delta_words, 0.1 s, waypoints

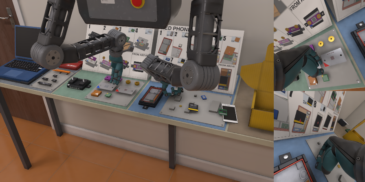R 120 744 1105, 0 100 0, 99 0 14, 2, tips 18 34 106, 18 57 108, 6 43 68, -10 40 61. L -157 689 1183, -25 77 -59, -6 -62 -79, 15, tips 15 -32 124, 21 -62 126, 4 -62 125, -12 -63 122. Camera 743, -4 54 84, 100 7 0

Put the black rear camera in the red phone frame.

R left 5 up 26 away 3 ccw 7 close 2t500506497i501493496m500500496r500501497 L ccw 1 open 1t500501500i500500499m500500500r500500500
